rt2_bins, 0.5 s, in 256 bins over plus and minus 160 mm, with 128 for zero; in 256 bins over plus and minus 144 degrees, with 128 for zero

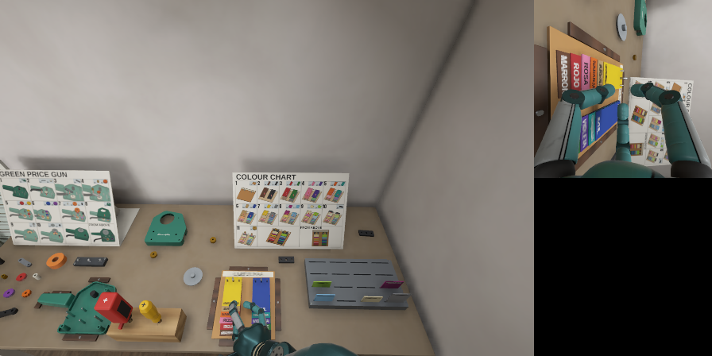R 293 -229 73, 82 -44 -37, -3 -67 74, 28, tips 0 -23 153, 19 11 153, -19 11 152. Base. Head -55 43. Camera 78 -67 841, 42 -60 -68, -82 -58 0

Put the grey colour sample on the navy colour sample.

0 41 61 144 111 156 147 206 128 128 128 128 128 128 128 128 128 128 128 128 128 128
